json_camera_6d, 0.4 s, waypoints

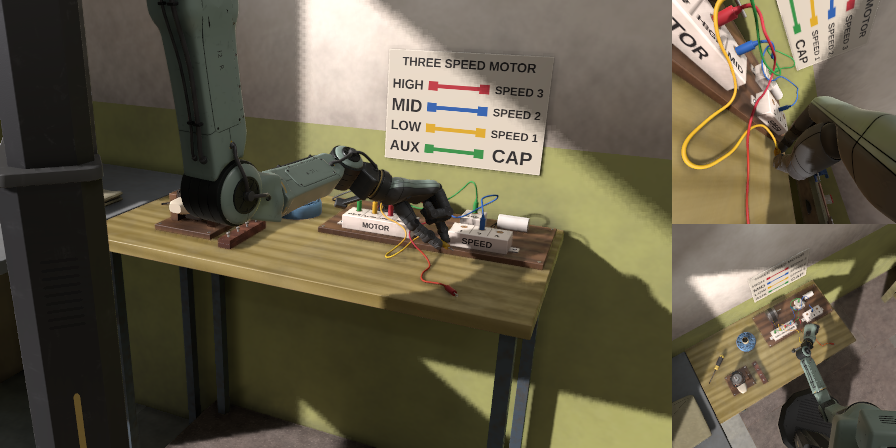R 217 29 1358, 54 84 2, 73 -48 48, 0, tips 19 43 149, 22 68 151, 8 54 78, -14 51 69. Base. Camera 1330, 2 -94 -33
{"arm": {"position": [0.217, 0.029, 1.358], "rotation": [-0.416, 0.248, 0.875, 0.730, -0.482, 0.484], "gripper": 0.000, "thumb": [0.019, 0.043, 0.149], "index": [0.022, 0.068, 0.151], "middle": [0.008, 0.054, 0.078], "ring": [-0.014, 0.051, 0.069]}, "base": [0.000, 0.000, 0.000]}

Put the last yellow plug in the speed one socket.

{"arm": {"position": [0.235, 0.005, 1.365], "rotation": [-0.267, 0.000, 0.964, 0.845, -0.481, 0.234], "gripper": 0.000, "thumb": [0.021, 0.051, 0.147], "index": [0.023, 0.061, 0.148], "middle": [0.008, 0.054, 0.078], "ring": [-0.014, 0.051, 0.069]}, "base": [0.000, 0.000, 0.001]}
